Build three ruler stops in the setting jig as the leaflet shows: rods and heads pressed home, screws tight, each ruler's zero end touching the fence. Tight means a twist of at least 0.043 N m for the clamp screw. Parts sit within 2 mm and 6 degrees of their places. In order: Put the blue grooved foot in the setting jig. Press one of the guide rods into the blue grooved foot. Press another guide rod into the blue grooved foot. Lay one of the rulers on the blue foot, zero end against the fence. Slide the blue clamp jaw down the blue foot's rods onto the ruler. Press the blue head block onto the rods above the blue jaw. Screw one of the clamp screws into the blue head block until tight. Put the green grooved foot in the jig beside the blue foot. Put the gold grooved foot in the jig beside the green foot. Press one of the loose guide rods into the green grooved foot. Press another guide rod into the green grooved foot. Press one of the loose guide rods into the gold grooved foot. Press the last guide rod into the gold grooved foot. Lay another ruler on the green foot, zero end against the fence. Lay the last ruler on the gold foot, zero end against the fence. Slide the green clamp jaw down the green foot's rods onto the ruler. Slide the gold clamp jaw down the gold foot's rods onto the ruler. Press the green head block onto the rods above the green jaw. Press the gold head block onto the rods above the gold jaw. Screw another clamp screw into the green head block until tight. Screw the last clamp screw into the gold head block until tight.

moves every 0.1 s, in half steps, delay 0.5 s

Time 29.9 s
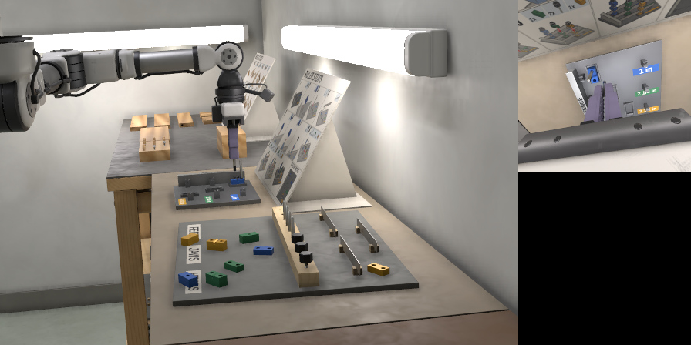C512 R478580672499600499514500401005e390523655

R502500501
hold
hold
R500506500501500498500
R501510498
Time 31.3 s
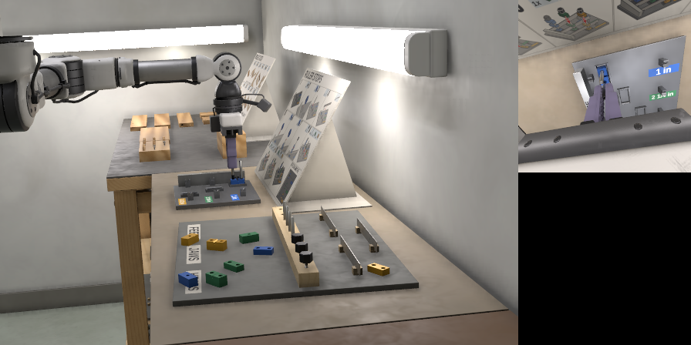C512 R477586676500600500514500401005e389527655

R500518500
R500522500
hold
R500520500
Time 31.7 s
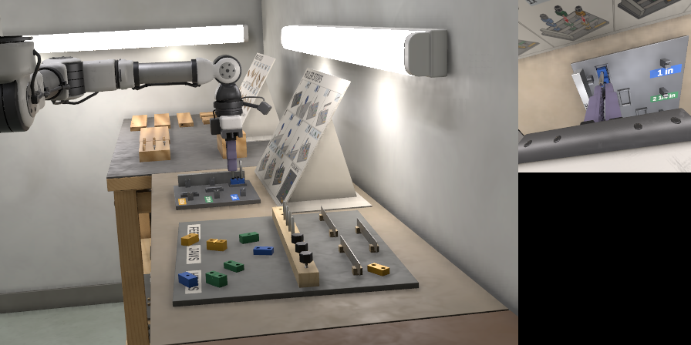C512 R477587676500600500514500401005e389527655

hold
hold
R500510500
R500504500499502502510
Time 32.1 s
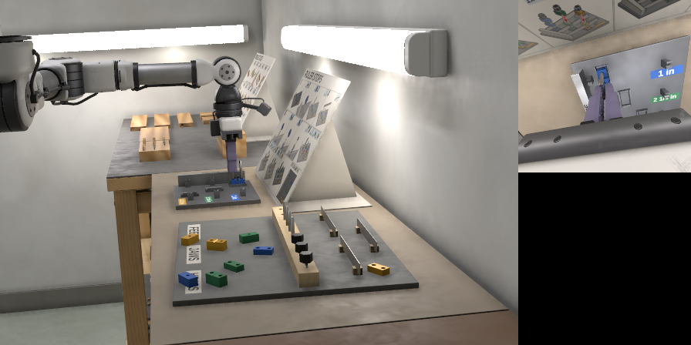C512 R477588676500600500514500401005e389528655

R500502500
hold
hold
hold
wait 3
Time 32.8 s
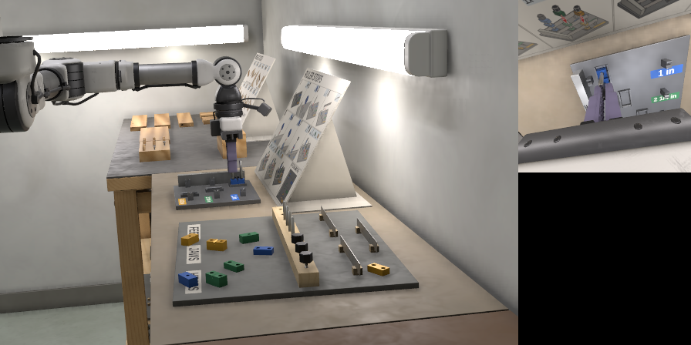C512 R477588676500600500514500401005e389528655

R500478500e500496500
R500456500
R500450497500498500500
R502460494500496500500
R508476476500490500500
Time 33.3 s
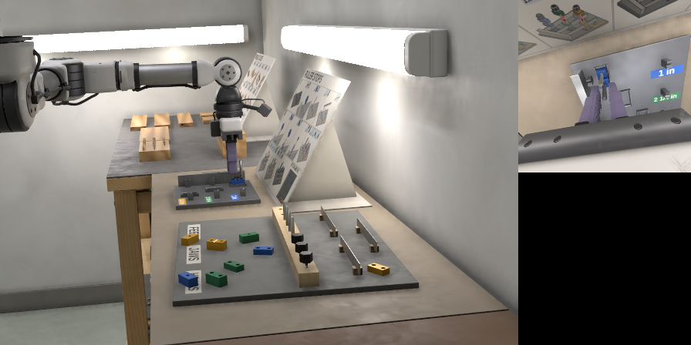C512 R477588676500600500513500401015e389528655

R515486456500482500497
R524494431500472500500
R530498417500464500500
R533500407500462500500
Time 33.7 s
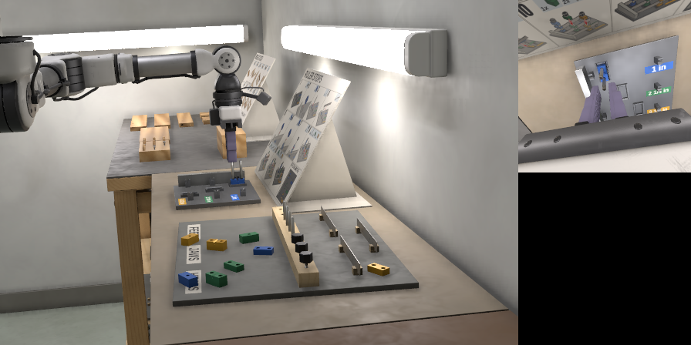C512 R477581675500600500514500401015e389525655

R533502407499462502500
R533502407497462500500
R533504407498460499500
R533504407500460500500e542500494
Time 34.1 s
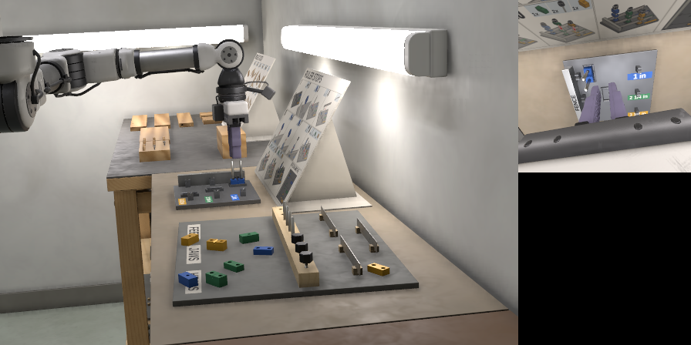C512 R480578665500600500529500404015e390523655

R534504405500460500500e545502494
R535504406500460500500e549502492
R536504409500460500500
R536506409500462500500
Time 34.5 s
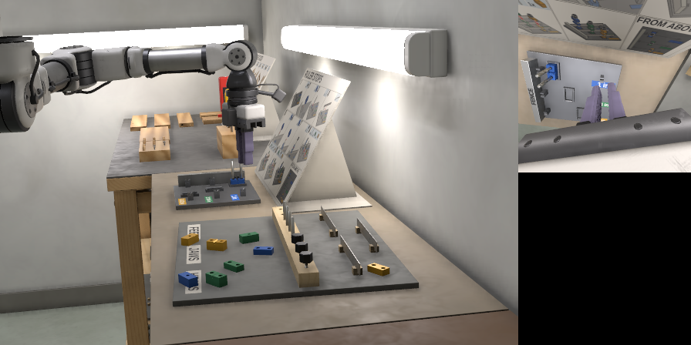C512 R487578646499600500553500415012e396522654

R539504409498462499500
R543504410498462499500
R545504414499460502500
R551504416499460502500
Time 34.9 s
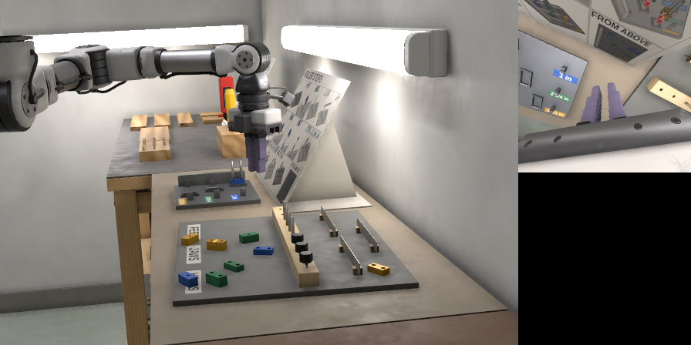C512 R493579628500600501575501433012e405522653

R556504419500460500500
R564504425501462498500
R569506432500462500500
R573514440500462500500
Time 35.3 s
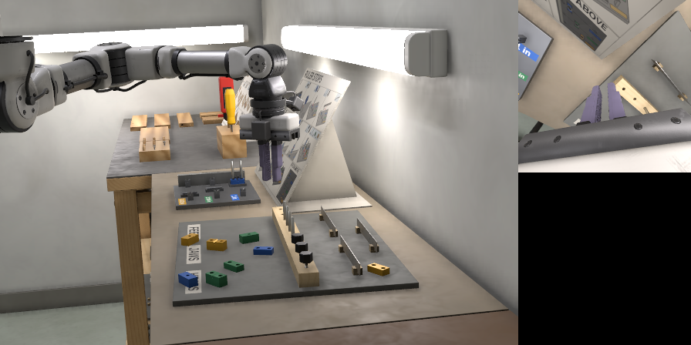C512 R501580609500600500590500456012e418521649

R570524447498462499500
R550534463500470497500
R527538480501478498500
R509526494500488500500
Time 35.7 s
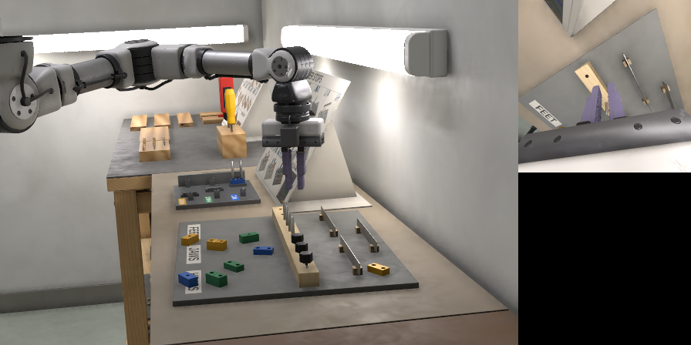C512 R513581593499600501598501482012e434520641

R503510500
hold
R500500500
hold
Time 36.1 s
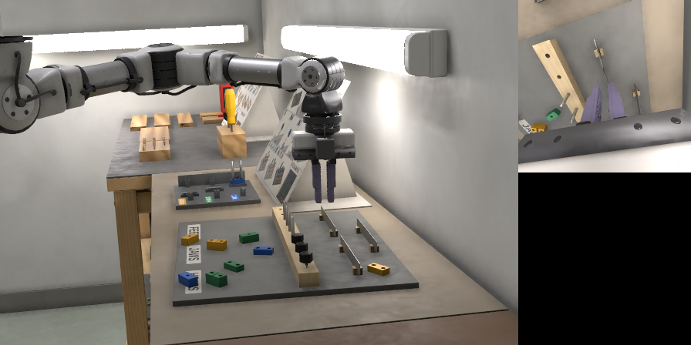C512 R524586584499600500600501505012e447522630

R500508500
R500520500501500498500
R499528502e498518503
R500526500e499518502
R500518500e499516502
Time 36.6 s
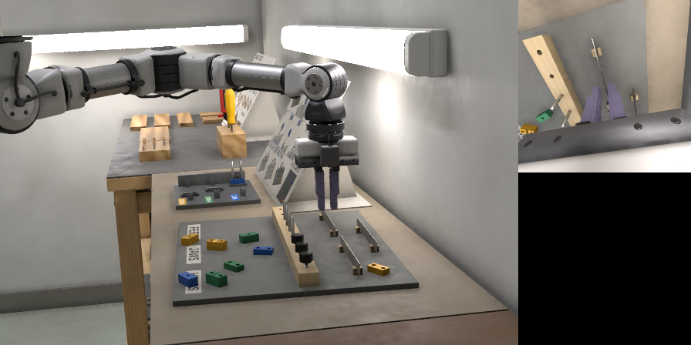C512 R525588583499600500600501509012e449524629

Re500506500
hold
R500502500
R500500500500500500488
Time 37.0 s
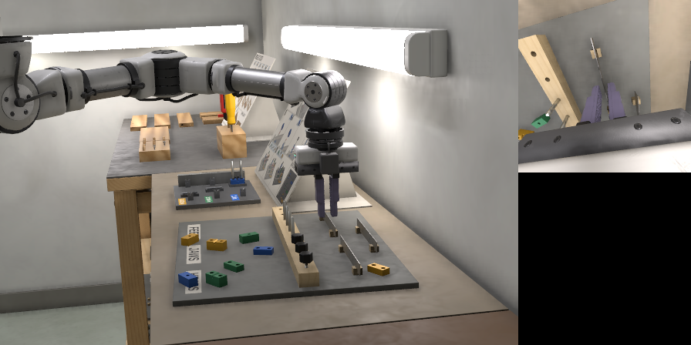C512 R525592583500600501600500509012e449525630

hold
hold
hold
hold
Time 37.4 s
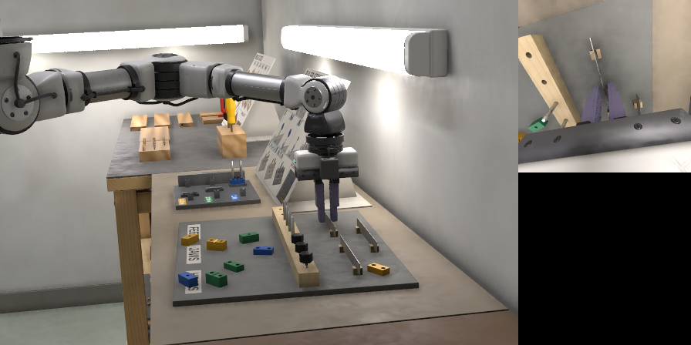C512 R525594583500600501600500509012e448527630

hold
hold
hold
R500478500
R496456502
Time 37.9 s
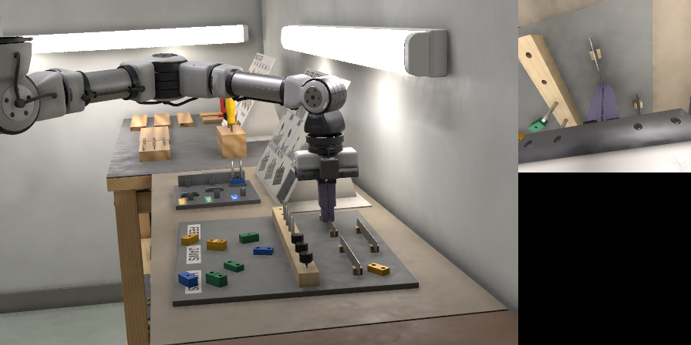C512 R525594583500600501600500509000e448527630

R482436511
R462434524
R440446540500498500500
R424466555
R420480570499498502500
R427486580
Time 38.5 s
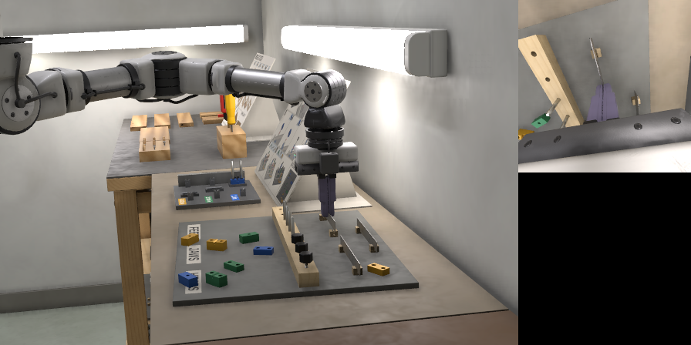C512 R525590583500600501600500509000e448525630

R438488589499498502500
R445488594
R451488598502498501500e422502531
R454488601
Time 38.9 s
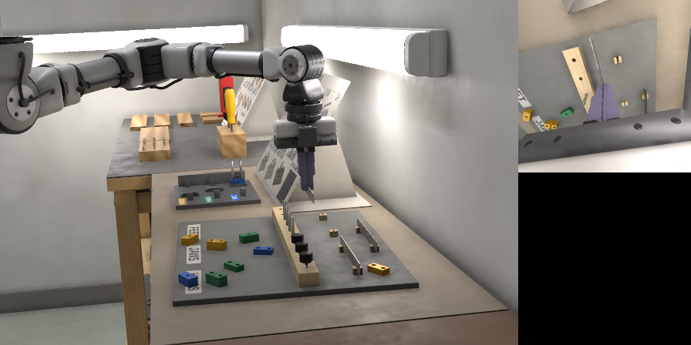C512 R514579591500600501600500510000e438519638

R459490602500498500500
R462488604
R465488604500498500500
R465490604
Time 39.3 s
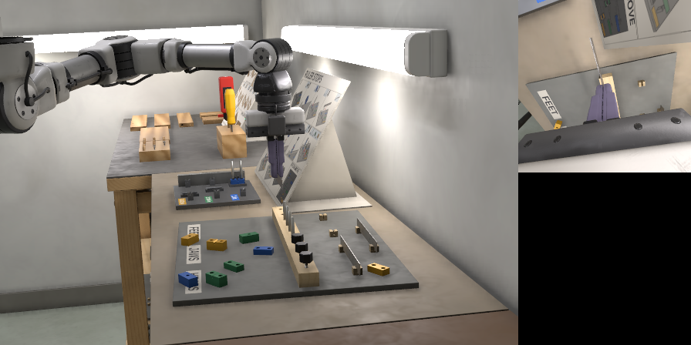C512 R501576608500600500599500511000e420517648

R465494604500498503500
R465496604
R465502599500498500500
R469512592
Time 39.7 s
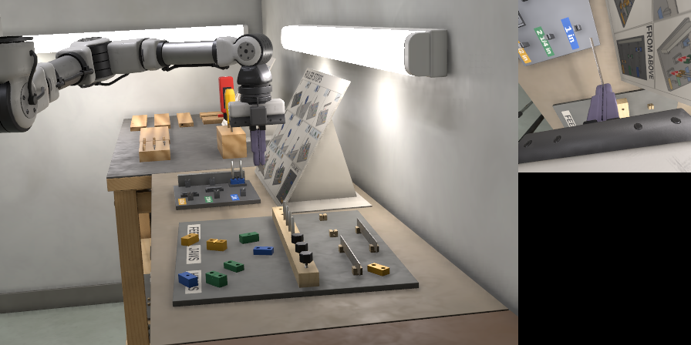C512 R493574629500600500599500512000e406518652

R477522568500498500500
R486528542502498501500
R494520518
hold
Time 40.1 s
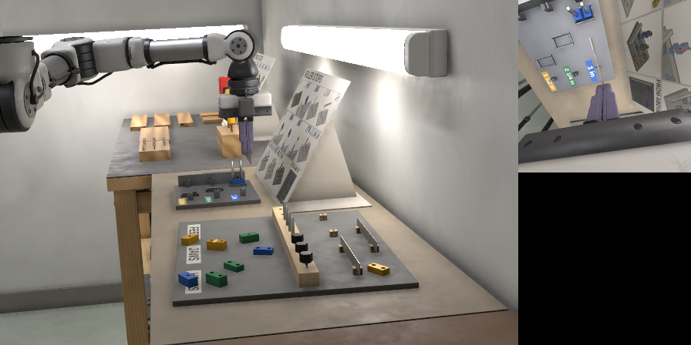C512 R486573650499600500599501513000e397517654

hold
hold
hold
hold
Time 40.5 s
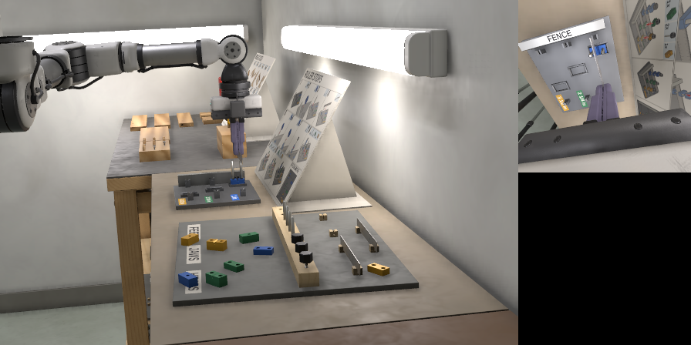C512 R481576664499600499599501514000e392520655

R501500498
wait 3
R500512500
R500528500
R500542500
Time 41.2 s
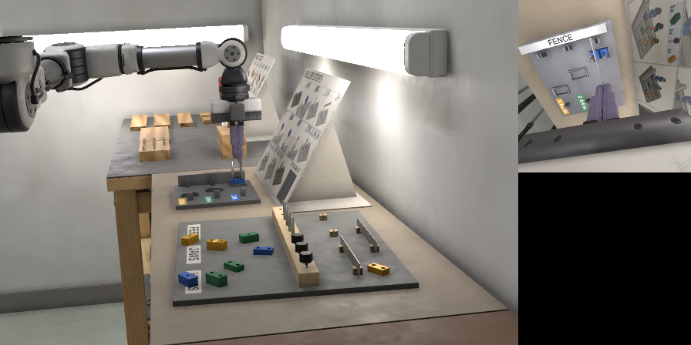C512 R481577665499600500599501514000e392520655

R500546500
R500542500e499528502
R500534500
R498524499
R500516500
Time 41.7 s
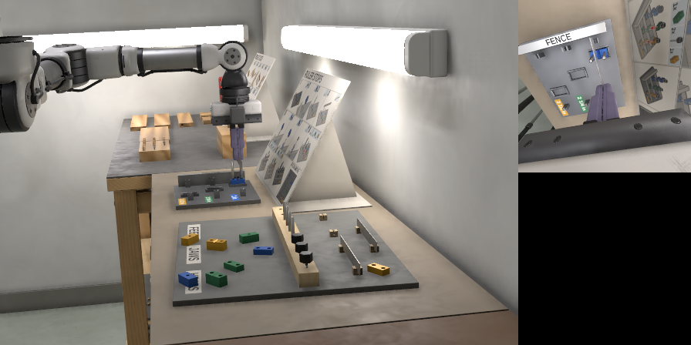C512 R481580665499600500599501514000e392521655

R500512500
R500512500
hold
hold
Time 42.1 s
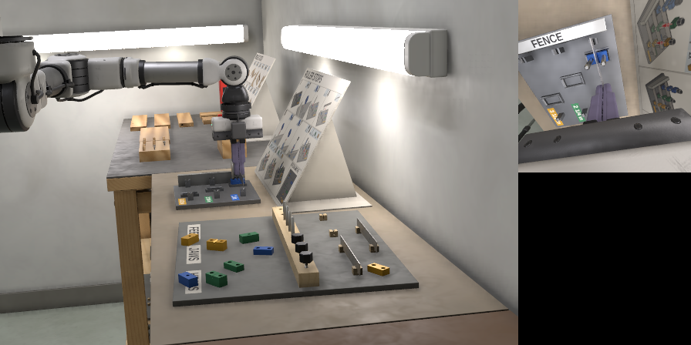C512 R481588665499600500599501514000e392526655

R500502500
hold
hold
R500502503
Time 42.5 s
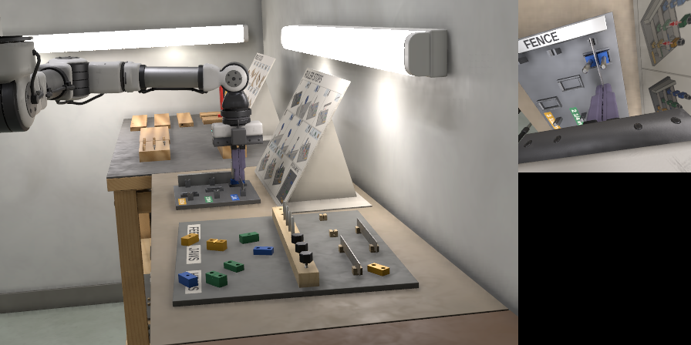C512 R481591665499600500599501514000e392527655

R499502504
R498502506
R498502506
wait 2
R500502503
hold
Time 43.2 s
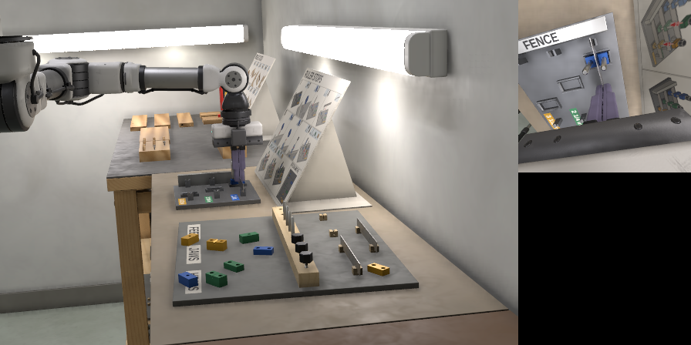C512 R481591665499600500599501514000e392528655

hold
R499502502500500500510
hold
hold
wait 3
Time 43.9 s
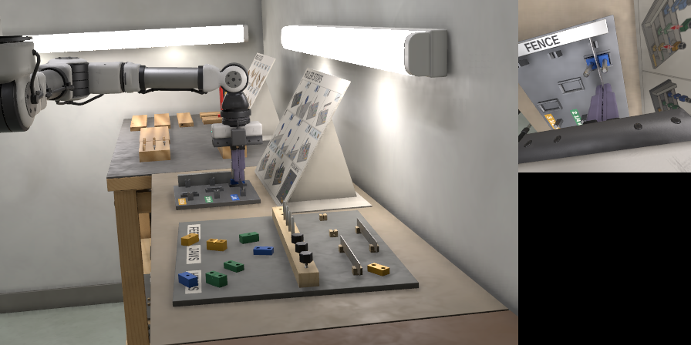C512 R481591666499600500599501514000e392528655

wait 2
R500482500
R501468498
R503466490
R502480474500502500500
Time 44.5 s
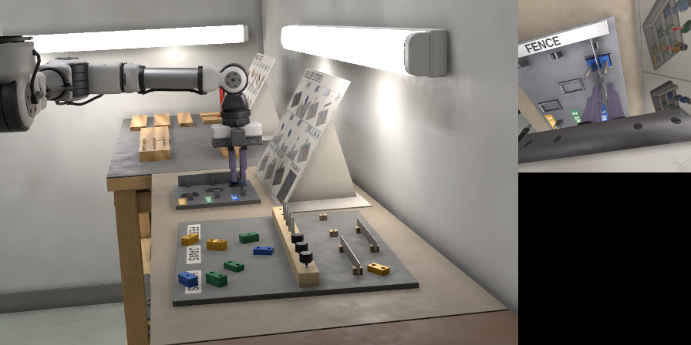C512 R481592666499600500599501514010e392528655

R507490448500506500500
R510494423500508500531
R515496401500510500500
R515498391498510499500
R514500388498510499500
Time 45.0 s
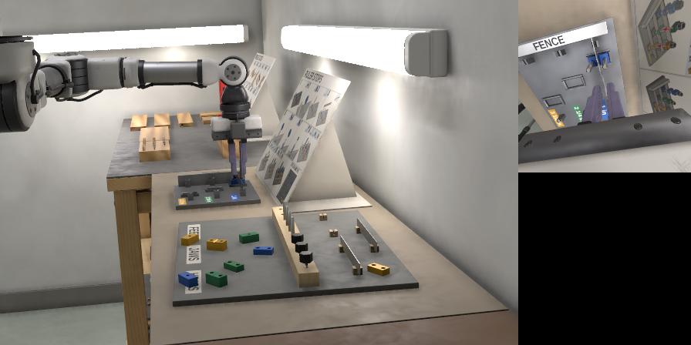C512 R481587665499600500599501514010e392525655

R516502389500510500500e535502496
R517502388499510502500e544506495
R516504389499510502500
R514502388499510502500
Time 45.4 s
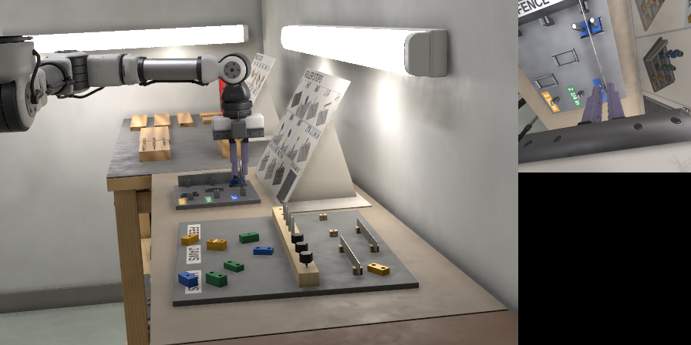C512 R483585651499600500600501510010e393524655

R514502388500510500500
R514502388498510499500
R516504389498510499500
R516502389500510500500
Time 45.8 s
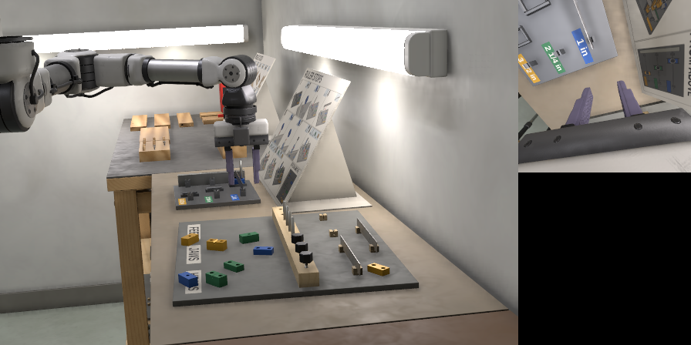C512 R486585629500600500600500502041e400524654

R516502389500510500500e576506472
R514502388500510500500
R514504388499510502500
R516504389500510500500
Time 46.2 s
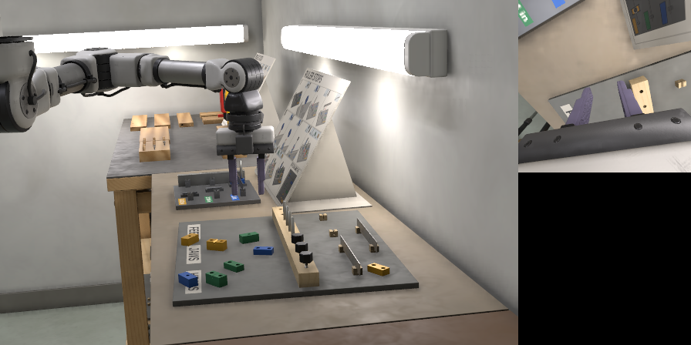C512 R488586606499600501600501496041e411523652

R516506389498510499500
R515508394498510499500
R515510401500510500500
R510514423500508500500
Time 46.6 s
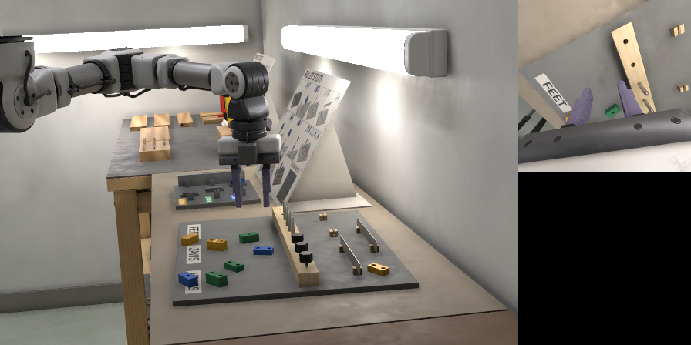C512 R491586584500600501599500489041e426524645

R507518448
R504514475
hold
hold
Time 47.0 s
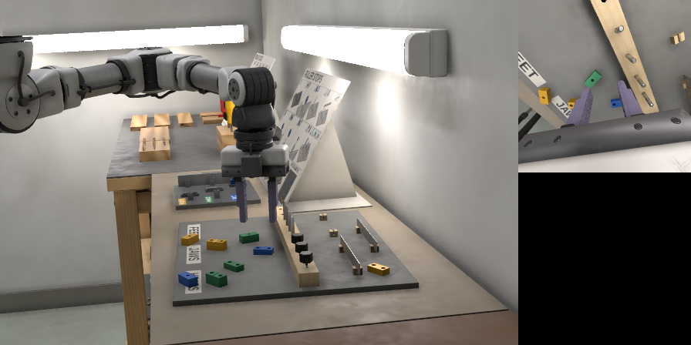C512 R494588561500600501598501482041e443524635

hold
R500500500500502500500
R500502500
R500514500
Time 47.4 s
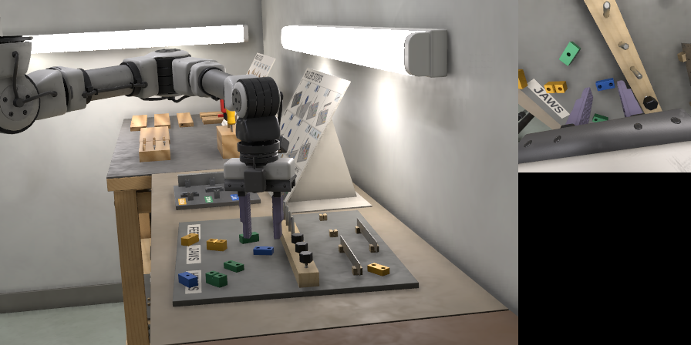C512 R495591549499600501598501478041e451525627

R501526498
R501530498
R500526500e500522503
R500516500e499516504
hold
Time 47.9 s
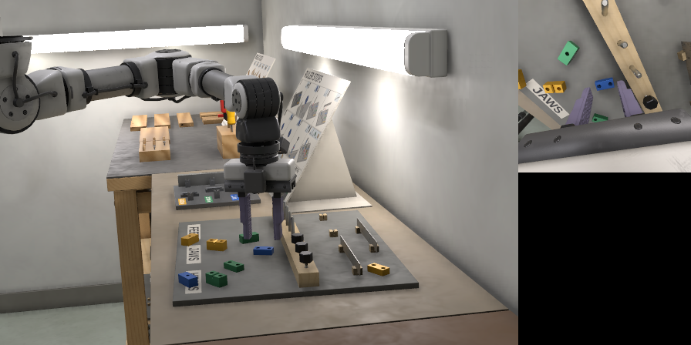C512 R495591549500600501597501477041e451525627

hold
R500500500500500500460
hold
hold
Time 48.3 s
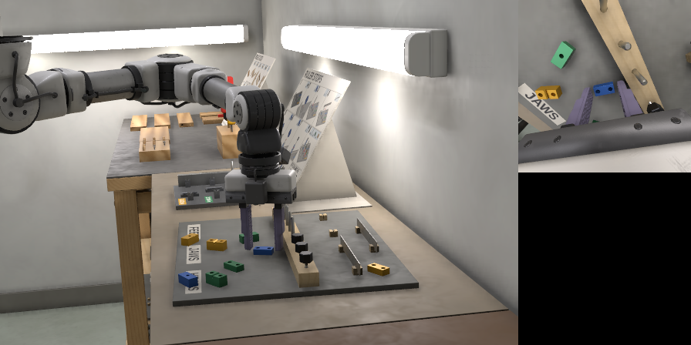C512 R495596549500600501597501477041e451528627

hold
hold
hold
hold
hold
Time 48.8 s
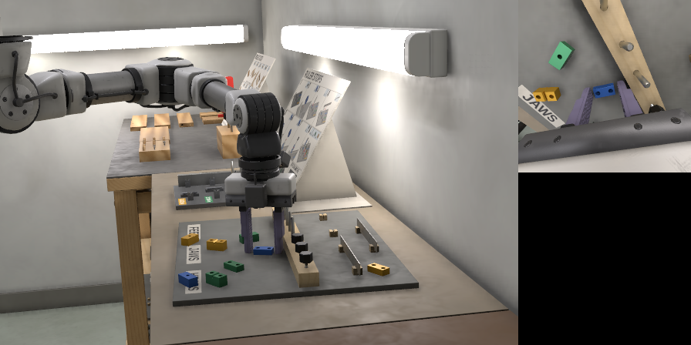C512 R495597549500600501597501477036e451529627

R498484506
R497468518500498500500
R494460548498496499500
R489464574500494500500
R487472598500492500500
R485478606500490500500
R484484611500490500500
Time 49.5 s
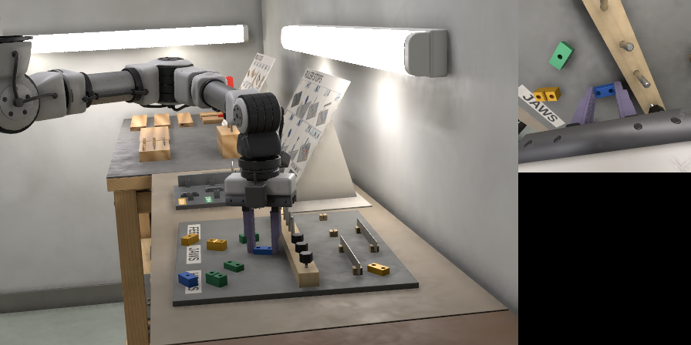C512 R495596549499600501597501477031e451529627

R484486611502490501500
R484486611502490501500e419498541
R486488612500490500500
R486488612500492500500
